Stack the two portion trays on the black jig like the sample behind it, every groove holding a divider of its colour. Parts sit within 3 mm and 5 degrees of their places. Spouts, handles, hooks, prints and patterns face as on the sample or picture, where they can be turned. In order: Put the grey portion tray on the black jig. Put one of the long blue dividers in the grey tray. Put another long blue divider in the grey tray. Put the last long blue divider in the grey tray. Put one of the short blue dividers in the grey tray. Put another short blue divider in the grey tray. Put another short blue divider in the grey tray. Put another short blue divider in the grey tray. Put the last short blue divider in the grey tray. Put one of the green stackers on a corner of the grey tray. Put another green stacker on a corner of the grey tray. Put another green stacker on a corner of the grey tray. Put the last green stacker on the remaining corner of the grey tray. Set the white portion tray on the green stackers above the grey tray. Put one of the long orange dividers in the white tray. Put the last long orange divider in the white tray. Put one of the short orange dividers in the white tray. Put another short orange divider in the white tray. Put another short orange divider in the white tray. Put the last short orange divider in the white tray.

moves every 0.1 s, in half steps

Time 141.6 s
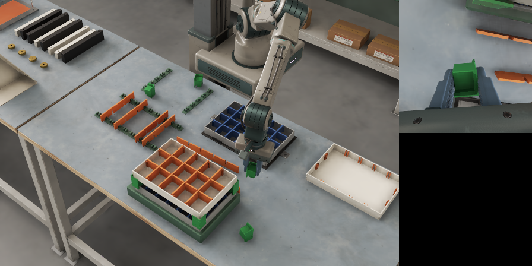C545 R535824535500600500406500535028e562727608

R468492562500462500500
R465492563502462501500
R465490563502462501500
R463490562500462500500
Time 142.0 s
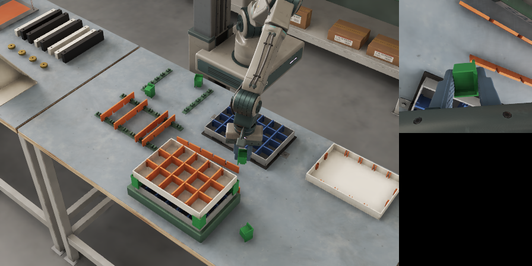C545 R527822547500600501400500508028e557717615

R465492563500460500500
R465492563500462500500
R468492562502462501500
R466490561502462501500
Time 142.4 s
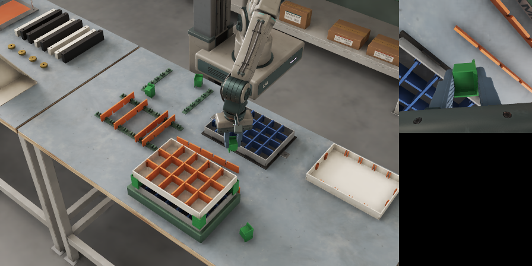C545 R520820560500600500402500480028e551709622

R466490561501460498500
R465490563501462498500
R465492563500462500500
R467492564502462501500
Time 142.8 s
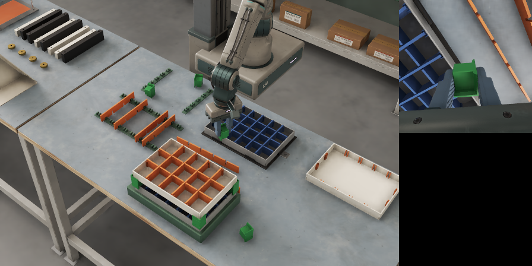C545 R513818573501600500412501453028e545703630

R468492562502462501500
R466492561500462500500
R466492561500462500500
R466494561500464500500
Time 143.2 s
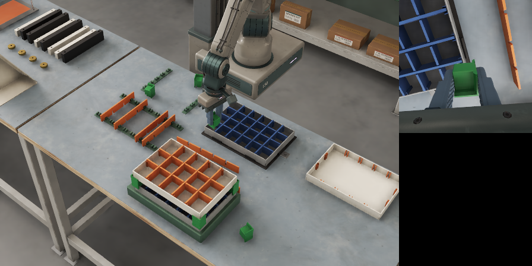C545 R506817584500600500425500434028e540698639

R473508552502470501500
R482522536502478501500
R491526518500488500500
R495520506500494500500
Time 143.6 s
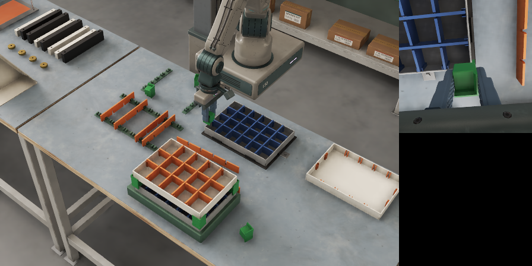C545 R502820592500600501437501422028e536697641

R498512504
R500508500
hold
hold
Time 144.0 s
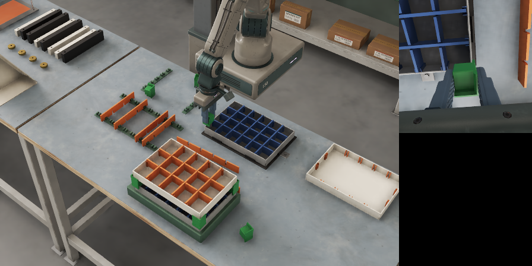C545 R502822592500600501438501421028e536698640

hold
R501506498498502499500
R501512498
R500516500498500499500
R498516499
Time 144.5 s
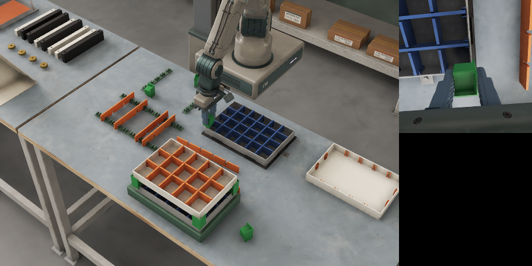C545 R502824592501600500438500422028e535698639

R498514499
R500514500
R500512500
R498512499
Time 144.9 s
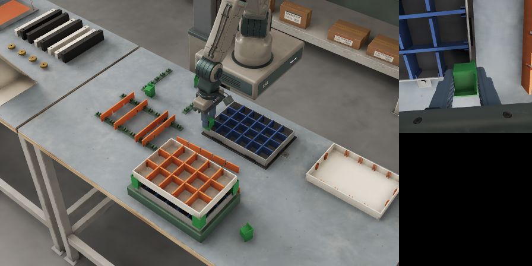C545 R502827592501600500438500422028e534700637

R498508499
R499506502
hold
hold
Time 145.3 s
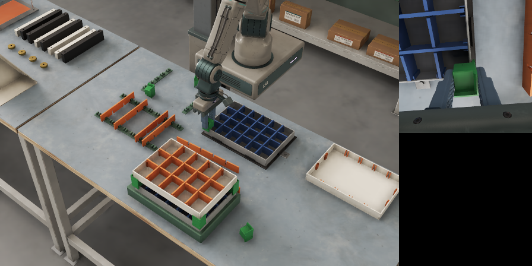C545 R501828592501600500438500422028e533700636

R500502500
hold
R500502500500500500517
hold
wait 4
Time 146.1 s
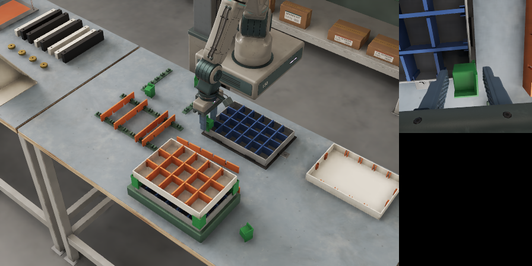C545 R501829592501600500438500422045e533700636

R500490500
R500478500
R500458500
R497444501
